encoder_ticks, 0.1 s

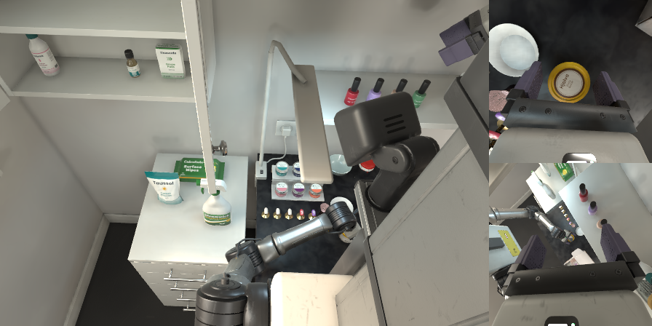R joints 128 39 -90 63 -45 93 -25, 558 -235 684, 17 62 -76, 91 -40 -12, 94. L joints 33 -1 -63 94 -151 75 3, 419 -181 61, 22 -51 -83, -92 -39 0, 87. Torso joints 405. Camera -86 199 1059, 61 2 -79, 4 -100 1
3507,2493,1022,2766,1537,3106,1760,94,2422,2033,1331,3117,325,2904,2077,87,405

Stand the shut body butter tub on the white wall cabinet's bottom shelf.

3507,2493,1022,2766,1537,3106,1760,94,2387,2060,1339,3137,308,2805,2066,87,405
